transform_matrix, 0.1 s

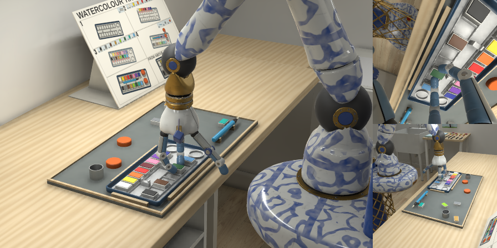R 396 65 34, 0 0 -100, 100 -6 0, 82, tips 0 -112 126, 16 7 147, -16 8 147. Base. Camera -178 1164 716, 41 -81 -42, -89 -45 0
matrix: 0.062 0.998 -0.004 0.396 0.998 -0.062 -0.004 0.065 -0.005 -0.004 -1.000 0.034; gripper: 0.082; thumb: 0.000 -0.112 0.126; index: 0.016 0.007 0.147; middle: -0.016 0.008 0.147
base: 0.000 0.000 0.000

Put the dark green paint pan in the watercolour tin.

matrix: 0.062 0.998 -0.003 0.396 0.998 -0.062 -0.004 0.065 -0.005 -0.003 -1.000 0.034; gripper: 0.093; index: 0.023 0.012 0.146; middle: -0.023 0.013 0.146
